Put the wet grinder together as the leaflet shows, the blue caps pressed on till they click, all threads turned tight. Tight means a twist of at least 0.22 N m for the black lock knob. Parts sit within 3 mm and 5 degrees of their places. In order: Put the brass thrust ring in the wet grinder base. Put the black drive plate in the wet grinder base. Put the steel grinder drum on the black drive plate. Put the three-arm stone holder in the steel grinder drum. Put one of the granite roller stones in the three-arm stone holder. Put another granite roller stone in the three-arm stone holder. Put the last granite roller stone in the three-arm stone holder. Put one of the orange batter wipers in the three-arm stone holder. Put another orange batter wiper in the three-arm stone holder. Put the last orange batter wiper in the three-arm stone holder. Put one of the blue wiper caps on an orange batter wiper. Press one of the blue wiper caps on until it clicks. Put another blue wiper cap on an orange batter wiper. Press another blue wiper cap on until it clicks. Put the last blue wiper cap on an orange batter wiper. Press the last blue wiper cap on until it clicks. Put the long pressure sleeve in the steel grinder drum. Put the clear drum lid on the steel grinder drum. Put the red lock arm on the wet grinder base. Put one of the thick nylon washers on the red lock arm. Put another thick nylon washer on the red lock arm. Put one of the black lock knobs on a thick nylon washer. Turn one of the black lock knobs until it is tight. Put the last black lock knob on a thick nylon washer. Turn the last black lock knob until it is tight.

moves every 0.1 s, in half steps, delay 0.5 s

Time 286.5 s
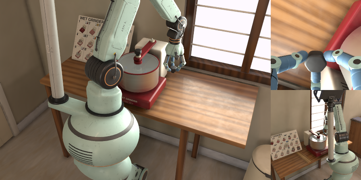C538 R545693552501600499410502544031t500476646i520512646m480511646e496569513

R461458579500440500500
R461468586499440502500m517492492
R460476587501440503500
R460488583502446501500
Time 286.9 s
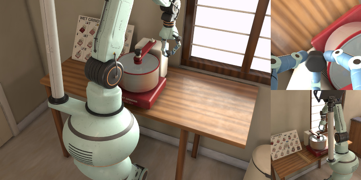C538 R538677566501600500400501502031t500476646i520512646m480511646e489566512

R463496576502452501500
R471498560500462500500
R481500542500474500500
R491500522502486501500
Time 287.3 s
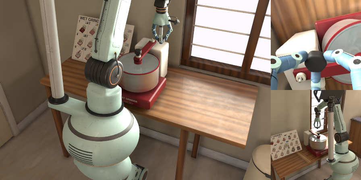C538 R530668583502600500409501457031t500476646i520512646m480511646e487568517

hold
R501500498
hold
hold
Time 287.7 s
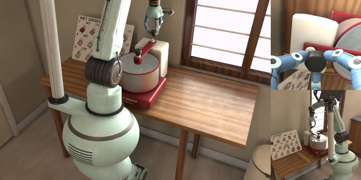C538 R522666600501600500431501428031t500476646i520512646m480512646e487572526

hold
R497508501
R497516503
R497520503
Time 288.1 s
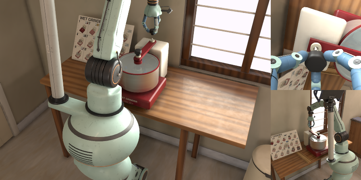C538 R521666603501600501436501423031t500476646i520512646m480512646e487573527

R498522499
R500520500
R500516500
R500516500
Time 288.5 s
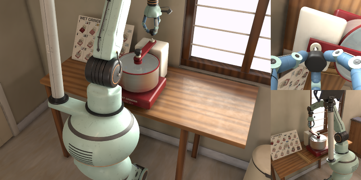C538 R521667603501600501436501423031t500476646i520512646m480512646e487573527

R500514500
R500508500
hold
hold
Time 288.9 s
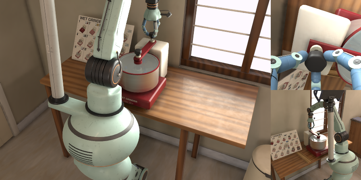C538 R520672603501600501436501423031t500476646i520512646m480512646e487574529

R500504500500546500500
R500504500500592500500
R500504500500608500500
R500504500502612501500
R500504500502612501500
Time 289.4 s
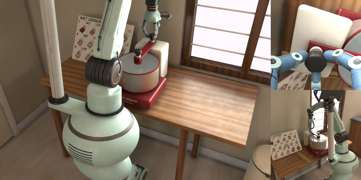C538 R520673603501600501436501424031t500476646i520512646m480512646e487575529

R500504500499610502500
R500504500499610502500
R500504500500612500500
R500504500500612500500
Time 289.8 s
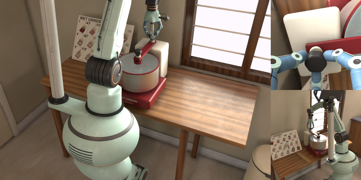C538 R520673603501600501406502467031t500476646i521511646m481512646e487575529

R500504500502612501500
R500504500502610501500
R498504499500610500500
R498504499500610500500
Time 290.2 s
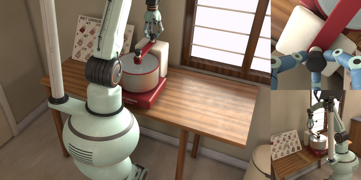C538 R520673603501600500412501548031t500476646i521511646m481512646e488575530

R498504499502610501500
R498504499502612501500
R500504500499610502500m516490492
R500504500499610502500
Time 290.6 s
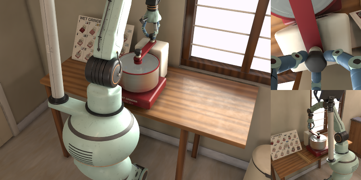C538 R520674603501600501477499597031t500476646i521511646m481512646e488575529

R498504499502612501500
R498502499503612499500
R497502501500610500500
R499504502500610500500
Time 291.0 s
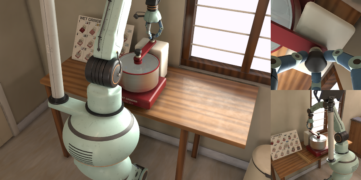C538 R520674603501600501557499582031t500477646i520512646m481512646e488575529

R500502500500610500500
R500502500502612501500
R499504502502612501500
R499502502500610500500
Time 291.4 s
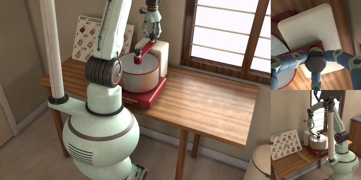C538 R521674603501600501599499514031t500476646i520512646m481512646e488575529

R499502502500608500500t500508497i487493495m512493495
R499502502500608500500t500503499i495497498m504497498
R500502500500602500500t500499500i501500500m499500500
R500504500500564500500t500497500i502501500m497501500
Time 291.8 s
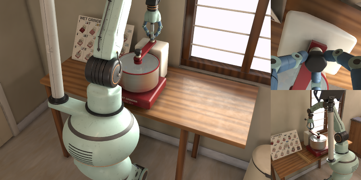C538 R520674603501600501576500435031t500476646i520511646m480512646e488575529

R500502500500522500500t500496500i503502500m496502500
hold
Rt500499500i502502500m497502500
R500500500500492500500t500499500
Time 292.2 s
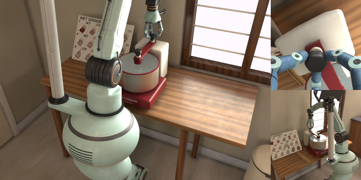C538 R520674603501600501504501400032t500476646i521512646m480512646e488575530

R500500500500452500500i501501500
R500500500500410500500i501501500m499500500
R500500500500392500500t500499500
R500500500500388500500
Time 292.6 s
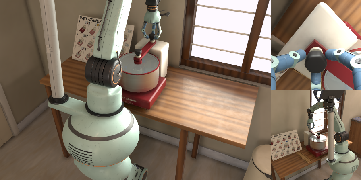C538 R520674603501600500475501403039t500472646i524513646m477514646e488575530

R500500500500386500500
R500500500500390500500
R500500500500390500500
R500500500498388499500
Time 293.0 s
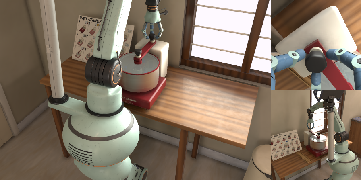C538 R520674603501600500510500401042t500471646i525515646m475515646e488575530

R500500500498388499500
R500500500500386500500
R502500501500388500500
R500500500500388500500
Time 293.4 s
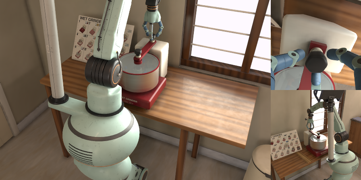C538 R520674603501600501587500451043t500470646i526515646m474515646e488575529

R500500500498390499500
R500500500498388499500
R500500500500388500500
R500500500500390500500
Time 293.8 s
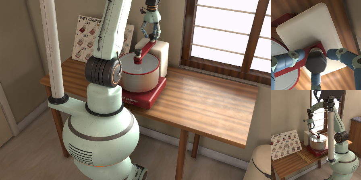C538 R520674603501600501597499524043t500470646i526515646m474515646e488575529

R500500500498388499500
R500500500498386499500
R500500500500388500500
R500500500500390500500
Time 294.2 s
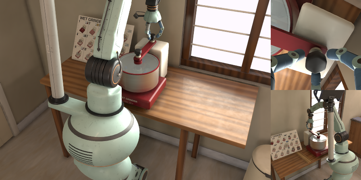C538 R520674603501600500546499589043t500470646i526515646m474515646e488575530

R500500500498388499500
R500500500498388499500
R500500500500388500500
R500500500500388500500
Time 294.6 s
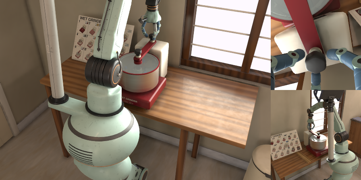C538 R520674603501600501454500589043t500470646i526515646m474515646e488575529

R500500500500386500500
R500500500500388500500t500504500i496498500m504498500
R500500500500390500500
R500500500500396500500i496497500m504498500
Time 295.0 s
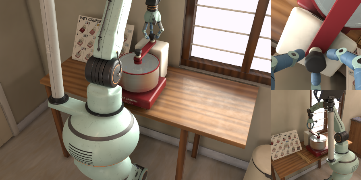C538 R520674603501600500406501534043t500470646i526515646m474515646e488575530

R500500500501434498500t500504500i496497500m504497500
R500500500501486498500i496497500m504497500
R500500500500544500500t500504501i500499500m501500500
R500500500499590502500t500503498i494496497m506497497
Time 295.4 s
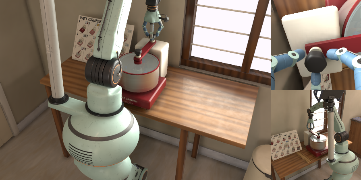C538 R520674603501600501412501452042t500471646i525515646m475515646e488575530

R500500500500608500500t500512495i483491492m516490492
R500502500500610500500t500519490i474487485m524485485
R500500500502612501500t500520490i473486484m525484484
R500498500500612500500
